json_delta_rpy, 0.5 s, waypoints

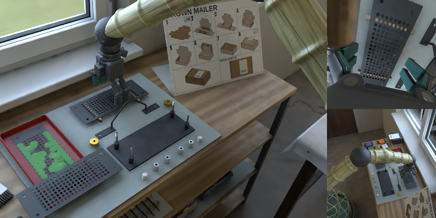R 887 -276 50, 0 0 -100, -97 23 0, 112. Base. Camera 283 406 798, 37 -65 -66, -82 -57 9

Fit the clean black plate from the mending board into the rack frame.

{"arm": {"position": {"x": -0.3, "y": -0.6, "z": -32.9}, "rotation": {"roll": 0.1, "pitch": -0.1, "yaw": 0.0}}}
